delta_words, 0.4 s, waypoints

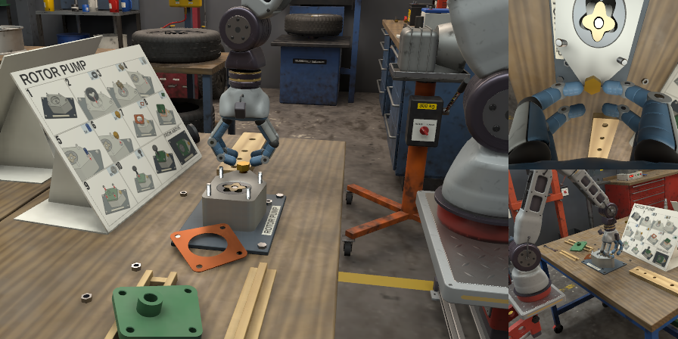R -18 328 933, -1 100 0, -100 -1 5, 25, tips 18 -20 130, 18 20 131, -18 20 130, -18 -20 130. Base. Camera 405, 0 34 94, 100 -1 0

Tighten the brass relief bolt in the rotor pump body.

R left 11 down 5 near 3 tipaway 1 ccw 38 close 9t500503500i500495500m500495500r500505500
